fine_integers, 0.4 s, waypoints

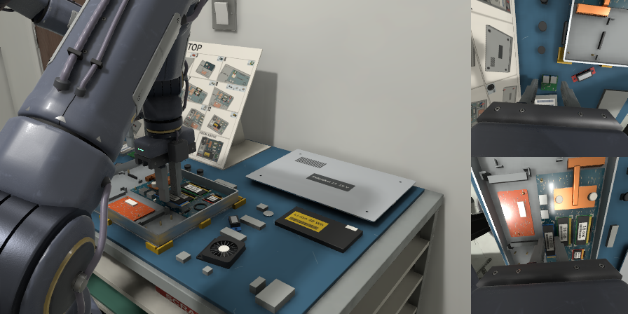R 441 57 48, 0 -1 -100, 100 1 0, 19. L 569 317 61, 0 0 -100, -100 0 0, 46. Base. Camera -31 -531 431, 69 61 -39, 66 -75 -2
44057,5661,4799,22098,22229,-168,1899,56850,31744,6067,22225,-22160,19,4617,0,0,0

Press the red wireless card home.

43980,5690,3712,22165,22186,-28,1540,56857,31742,6062,22226,-22161,18,4709,-5,2,-5
